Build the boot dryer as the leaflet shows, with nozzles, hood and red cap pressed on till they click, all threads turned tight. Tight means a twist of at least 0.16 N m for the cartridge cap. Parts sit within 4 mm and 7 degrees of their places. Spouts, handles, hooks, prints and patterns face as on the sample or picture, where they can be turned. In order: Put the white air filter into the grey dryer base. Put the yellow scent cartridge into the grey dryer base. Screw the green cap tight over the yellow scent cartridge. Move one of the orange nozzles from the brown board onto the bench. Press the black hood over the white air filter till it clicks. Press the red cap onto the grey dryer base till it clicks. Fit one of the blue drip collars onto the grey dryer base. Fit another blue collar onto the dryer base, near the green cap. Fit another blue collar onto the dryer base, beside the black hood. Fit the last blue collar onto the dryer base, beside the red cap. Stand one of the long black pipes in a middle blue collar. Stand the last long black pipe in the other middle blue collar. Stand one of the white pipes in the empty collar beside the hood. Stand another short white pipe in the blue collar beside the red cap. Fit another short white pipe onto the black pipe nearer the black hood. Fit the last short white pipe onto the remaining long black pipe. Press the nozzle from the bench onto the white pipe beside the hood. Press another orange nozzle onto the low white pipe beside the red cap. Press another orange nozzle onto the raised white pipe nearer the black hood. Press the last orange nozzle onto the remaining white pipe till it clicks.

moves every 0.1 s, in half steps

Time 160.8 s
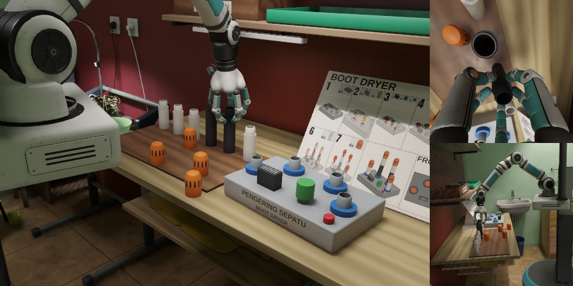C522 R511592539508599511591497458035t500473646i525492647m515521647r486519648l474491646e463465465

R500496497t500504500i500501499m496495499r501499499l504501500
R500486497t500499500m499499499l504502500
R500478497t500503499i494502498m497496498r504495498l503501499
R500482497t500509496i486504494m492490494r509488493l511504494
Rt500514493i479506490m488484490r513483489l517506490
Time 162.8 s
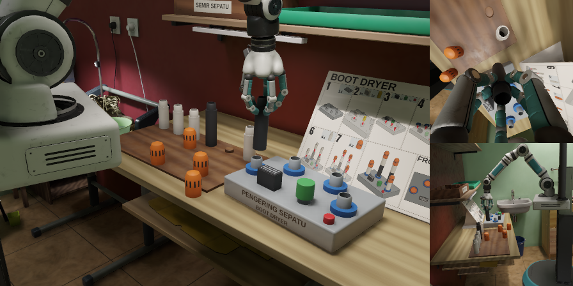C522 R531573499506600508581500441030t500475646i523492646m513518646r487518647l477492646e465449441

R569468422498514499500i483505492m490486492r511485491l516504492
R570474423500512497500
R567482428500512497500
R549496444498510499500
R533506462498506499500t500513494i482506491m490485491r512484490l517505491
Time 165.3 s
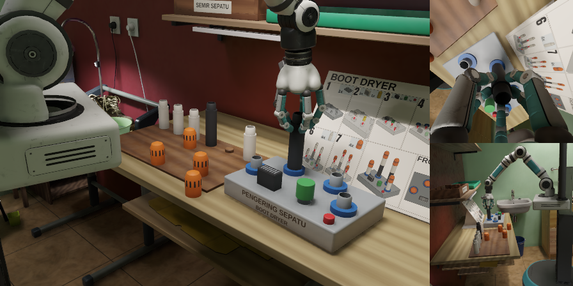C522 R550577479510599506573497432034t500473647i524492647m514519647r485519647l475492646e474452435

Ri501500500m501500500r500500499l500499500
Rt500497500i503499500m502502500r499502500l498499500
Rt500493500i508497500m505507500r495507500l493497500
R500496497t500493500m506508500r494509500l492497500
R497480498t500496500i505499500m504506500r496506500l495498501
R496462499t500499500
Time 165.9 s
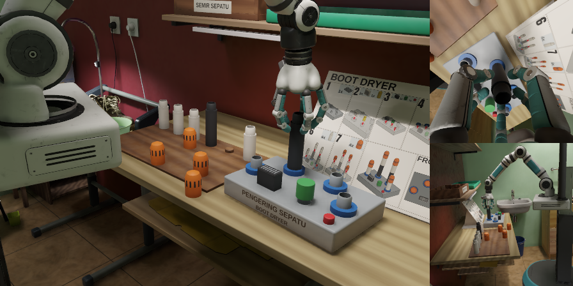C522 R550576479510599506573497432051t500466647i532489647m520526647r480527647l468489646e473452435

R490444503500498500500t500501500
R484440508499496502500
R470450530497494500500
R456468555498492499500
R446488572500490500500
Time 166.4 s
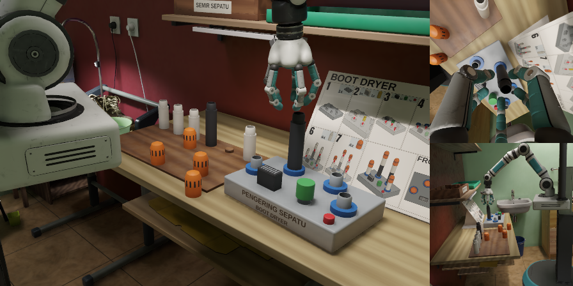C522 R544564485510599506576496435051t500467647i532490647m520527647r480527647l468489647e465447434

R440500580501490498500
R439510582501492498500
R439512582503492500500
R439514582503490500500
R439514582504490498500
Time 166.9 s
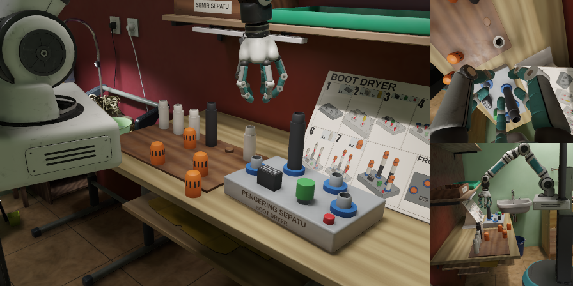C522 R528566508511599507581496442051t500467647i532490647m520527647r480527647l468489647e461448443

R437514580502490497500
R439512582502490497500
R440512580504490498500
R440516580503490500500
R442516581504490498500
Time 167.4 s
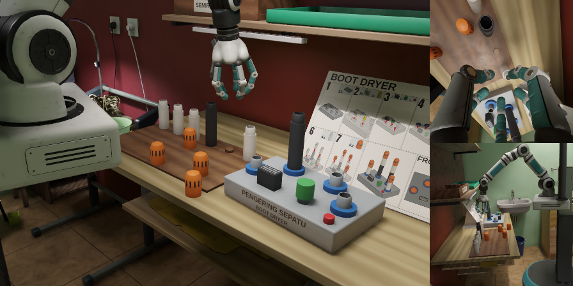C522 R512570530512599510586494449051t500467647i532490647m520527647r480527647l468489647e456452453

R442518581502490497500
R444524575502492497500
R450530570501492498500
R464530551
R480526530502496501500
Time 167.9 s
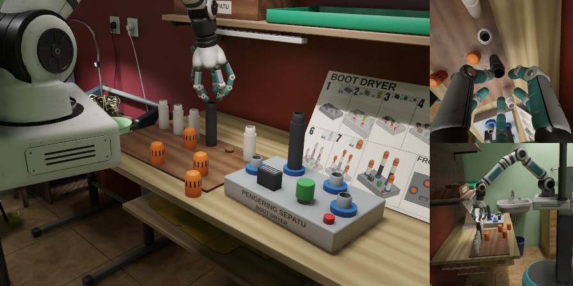C522 R498578550513598511589493456051t500467647i532490647m520527647r480527647l468489647e453460465

R492514511
hold
R500498497
hold
R500500497
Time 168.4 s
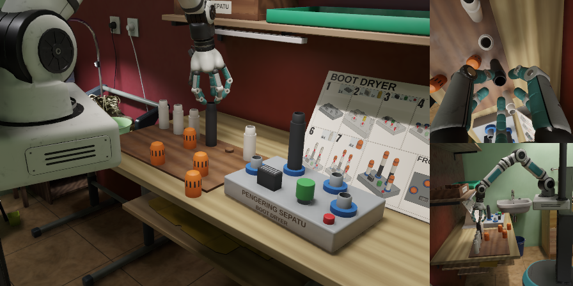C522 R497580552513598512590494456051t500467647i532490647m520527647r480527647l468489647e454461467

R497512500498498499500
R496526502497498500500
R496538502498498503500
R498542499498498503500
R500536497
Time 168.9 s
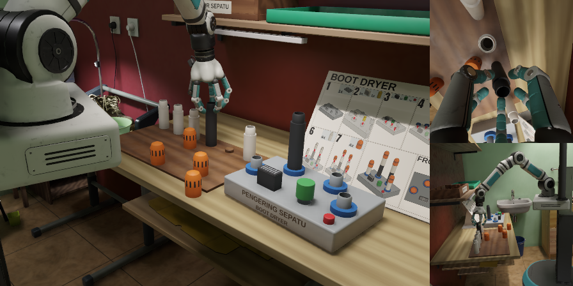C522 R497588552511599510591494458051t500467647i532490647m520527647r480527647l468489647e455466471

R500526497499498502500
R500512497
R501502498500500500500
hold
R500498497
Rt500502500i497501500m499499500r502498500l502501500
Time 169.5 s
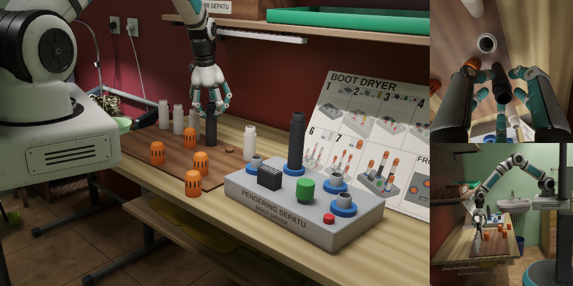C522 R497592552511599509591494459051t500467647i532490647m520527647r480527647l468489647e456468472

Rt500505500i494502500m497496500r503496500l506502500
R500500497t500505500r503496500
Rt500505500i494502500m497496500r503495500l506502500
Rt500505500i494502500m497496500r503495500l506502500
Rt500505500i494502500m497496500r504495500l506502500
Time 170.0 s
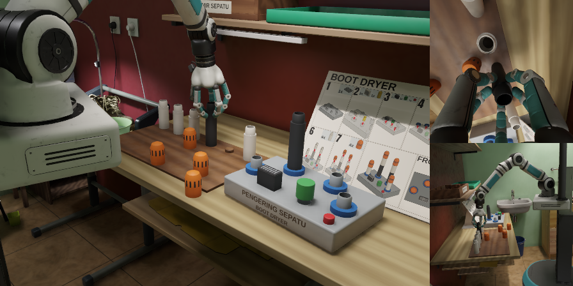C522 R497592552511599509591494459037t500475647i524492647m516522647r484521647l476492647e456468472

Rt500505500i494502500m497496500r504495500l506502500
Rt500501500i499500499m497496500r501499499l501501499
R500496497t500504498i492502496m496495497r504494496l507503496
R500486497t500510495i484505492m492489493r509487492l515505492
R498476499t500515492i477507487m488484488r513482488l522507487
R498480499t500515492i477508487m488483489r514481488l523508487
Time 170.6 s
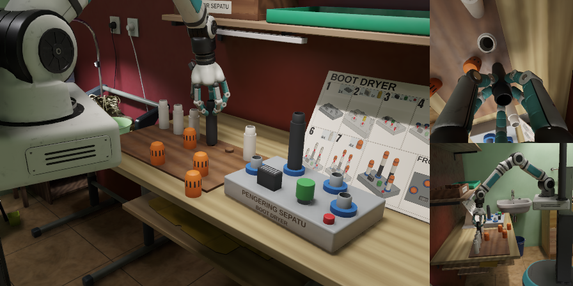C522 R497590552511599509591494459032t500477647i522493647m514520646r486519647l477492647e456467472

hold
Ri478507488m488484490
Rr513481488
R500496493
R507492478
R516484459
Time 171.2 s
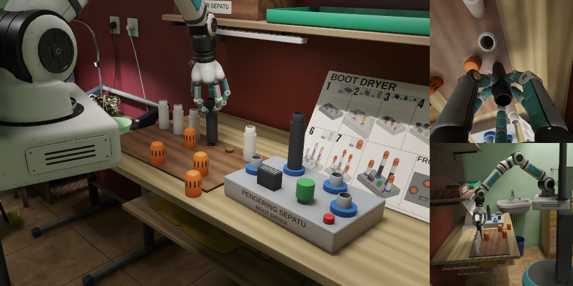C522 R497589552511599509591494459031t500477646i522493647m514519646r486519646l478492647e456466470

R526474435500502500500
R535468416499502502500
R543464405
R549464402499502502500
R552464404
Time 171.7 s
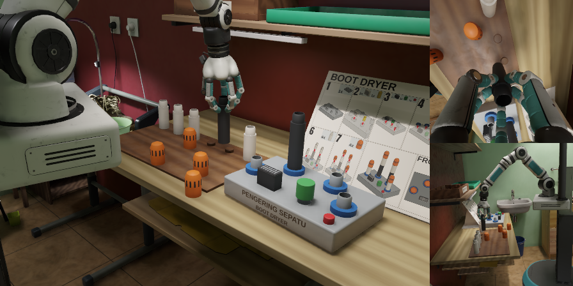C522 R506582532510599509590495458031t500477646i522493647m514519646r486519646l478492647e458455457

R557464408500502500500
R565464414501502498500
R574464421502502497500
R581466428504502495500
R586466435504502495500
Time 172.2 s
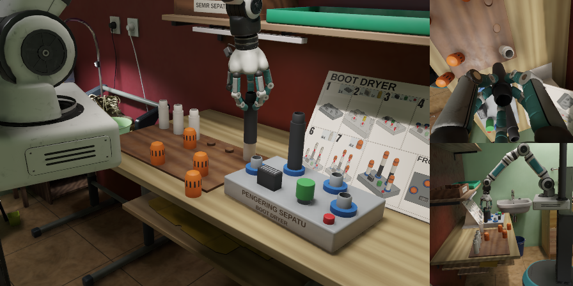C522 R524573510511599510590495456031t500477646i522493647m514519646r486519646l478492647e461449443

R590466437504504495500
R591468438503504492500r512481488
R590470437503506492500
R588472433504506495500
R581478425501510498500
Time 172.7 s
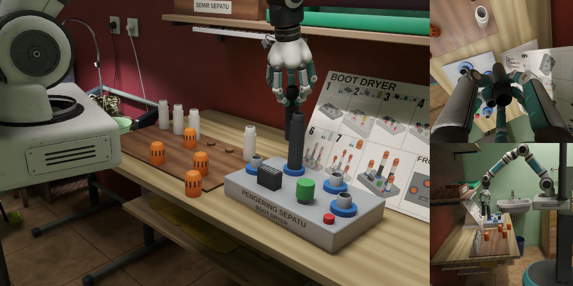C522 R551564492516598514587492452031t500477646i522493647m514519646r486519646l478492647e468449436

R574486418499512502500
R561494406496516505500
R548502399495520506500
R538510399494524508500
R530518403493524510500
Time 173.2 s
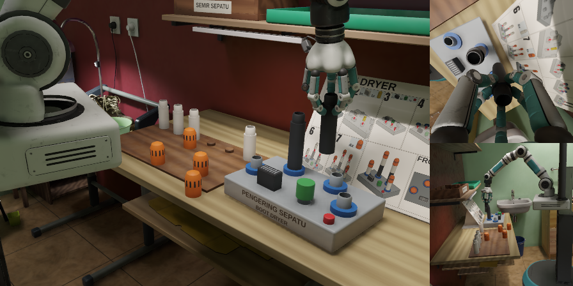C522 R565563470514599510580494441031t500477646i522493647m514519646r486519646l478492647e475452429

R521524426492518507500
R512524454495510504500
R504516478496504502500
hold
R498498499
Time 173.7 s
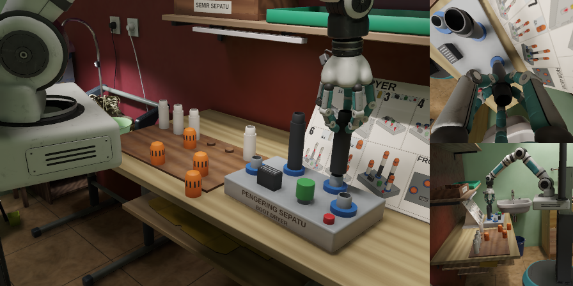C522 R570569456510599504573495432031t500477646i522493647m514519646r486519646l478492647e480454426

hold
hold
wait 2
R497498500
hold
hold
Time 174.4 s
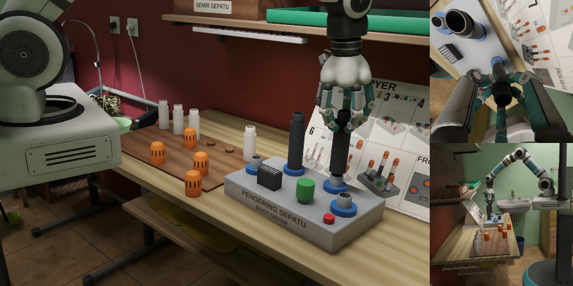C522 R570569456510599503573495432031t500477646i522493647m514519646r486519646l478492647e480454427

hold
R500506500
R500512500
R500518500
R498520499
R498524499
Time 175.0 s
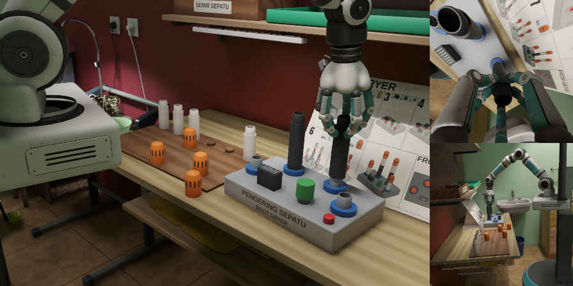C522 R570572456510599503573495432031t500477646i522493647m514519646r486519646l478492647e481456427

R498526499
R498528499r511480488l522508488
R498524499
R498516499
hold
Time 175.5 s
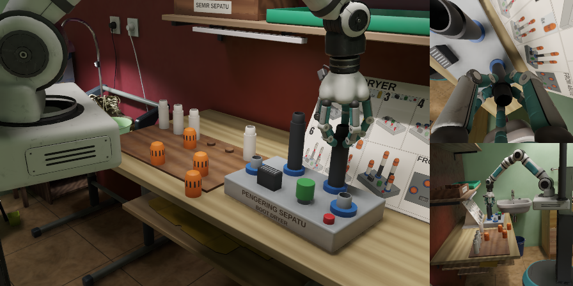C522 R570577456510599503573495432031t500477646i522493647m514519646r485519646l478492647e484458428

hold
R497500500t500511495i484505492m491488493r509485492l517506492
Rt500504499i494502498m497496498r503495498l506502498
R498498499t500499500i501500500m501500500r500501500l500500499
Rl500500499
Rt500499499m500500499r500500499l500500499
R497500498i500500499m500501500r499500500l499500500
Rt500497500i502499500m501502500r498502500l498499500
